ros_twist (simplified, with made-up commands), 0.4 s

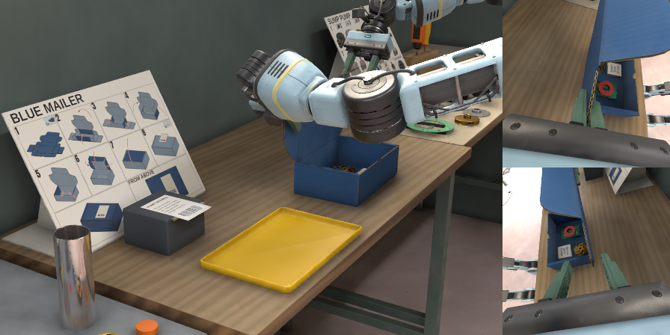R 594 -126 991, -2 72 -69, 100 2 0, 50. L 594 186 943, 0 -72 -70, -100 -1 0, 2. Base. Camera -187 1602 1436, 50 -79 -34, -85 -53 0

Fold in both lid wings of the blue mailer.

right_twist: {linear: {x: 0.008, y: 0.047, z: -0.041}, angular: {x: -0.01, y: -0.05, z: 0.03}}
right_gripper: {position: 0.044}
left_twist: {linear: {x: 0.000, y: 0.000, z: 0.000}, angular: {x: 0.00, y: 0.00, z: 0.00}}
left_gripper: {position: 0.000}
cmd_vel: {linear: {x: 0.000, y: 0.000}, angular: {z: 0.000}}
